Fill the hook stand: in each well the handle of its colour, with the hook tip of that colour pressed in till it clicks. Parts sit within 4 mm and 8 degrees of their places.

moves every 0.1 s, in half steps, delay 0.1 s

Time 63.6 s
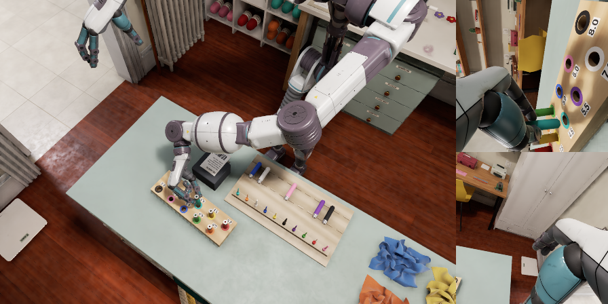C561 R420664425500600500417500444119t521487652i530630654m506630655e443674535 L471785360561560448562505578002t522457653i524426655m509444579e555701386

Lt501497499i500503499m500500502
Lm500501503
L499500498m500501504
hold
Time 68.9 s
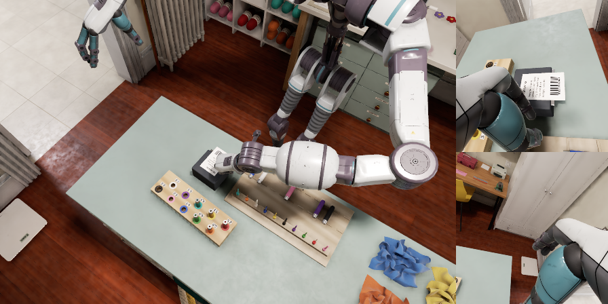C561 R420664426500600500417500444119t521487652i530630654m506630655e443675535 L513784389528593524594479472008t521462653i524422655m508446593e631703352

L559538521548532503500
L561546524542528503500
L562554525535522503500e525552519
L550552522522512503500
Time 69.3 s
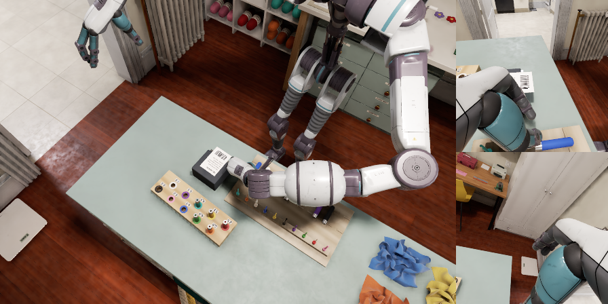C561 R420664426500600500417500444119t521487652i530630654m506630655e443675534 L524791394532585542587492451008t521462653i524422655m508446593e637715356

L531542514510506500500
L513524507
hold
hold
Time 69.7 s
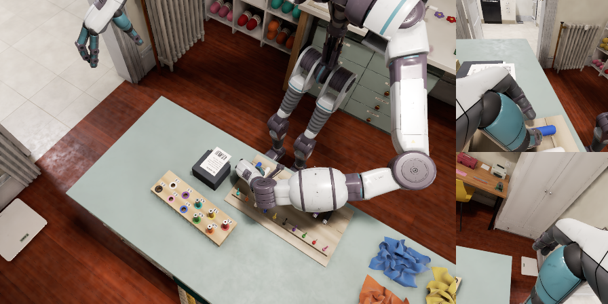C561 R420664426500600500417500444119t521487652i530630654m506630655e443675534 L530798397533582547585496447008t521462653i524422655m508446593e639718357

hold
hold
hold
L500510500
L500522500
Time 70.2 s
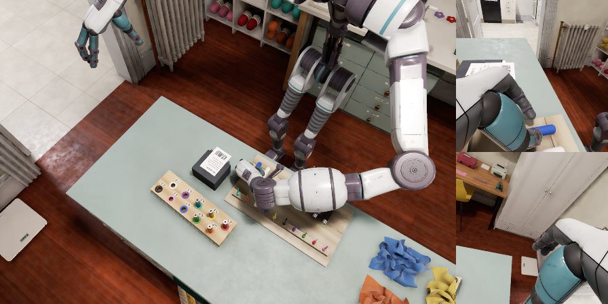C561 R420664426500600500417500444119t521487652i530630654m506630655e443675534 L530798397533582547585496447008t521462653i524422655m508446593e639718357

L498530501
L498530501
L500526500
L500520500t500499500i500501500
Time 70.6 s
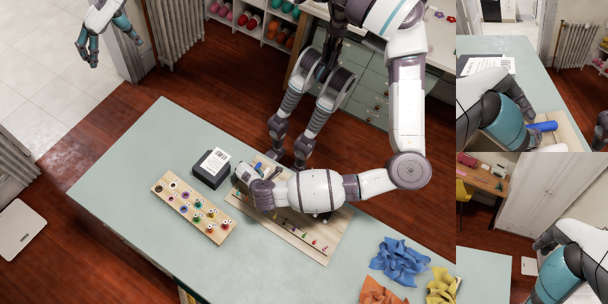C561 R420664426500600500417500444119t521487652i530630654m506630655e443675534 L530804397533582547585495447008t521462653i524422655m508446593e637722359

L500512500t500495500i500505500
hold
L502504499500500500500t500496500i501505500
Lt500499500i500502500
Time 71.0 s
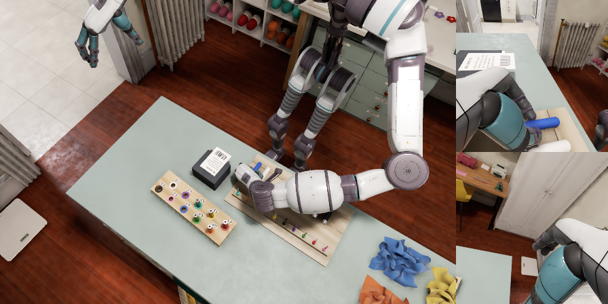C561 R420664426500600500417500444119t521487652i530630654m506630655e443675534 L529806397533582547585496447004t522459653i524425655m508446593e637722359

Lt500496498i501505498m500500498
Lt500492498i501508497m500501496
L501500502t500491497i501509497
L500478500m500500496e502484493
